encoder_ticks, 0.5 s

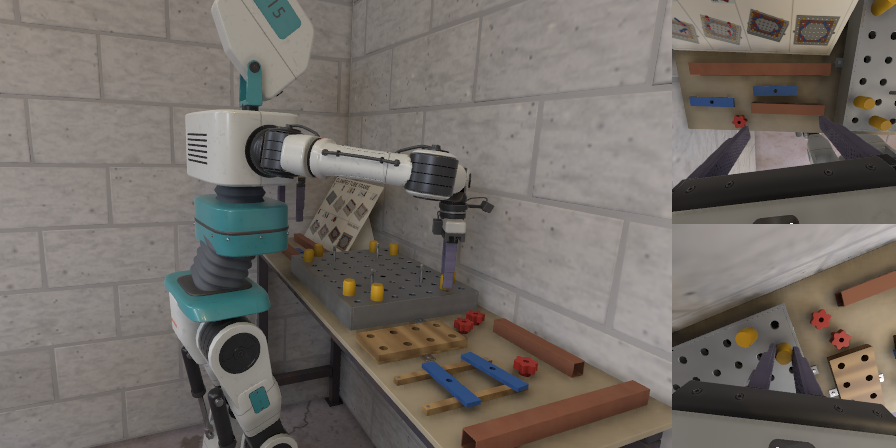R joints 81 63 -88 99 -95 84 -104, 460 -343 80, 0 0 -100, -64 -77 0, 29. L joints 114 71 -112 132 97 -86 60, 329 280 158, -1 0 -100, 0 -100 0, 128. Torso joints 390. Base. Camera -353 -1058 424, 54 82 -19, 84 -54 3
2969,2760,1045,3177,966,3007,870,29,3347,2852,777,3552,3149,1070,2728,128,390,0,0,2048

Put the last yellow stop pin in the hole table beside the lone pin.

2961,2757,1042,3173,960,3000,869,43,3347,2852,777,3552,3149,1070,2728,128,390,0,0,2048
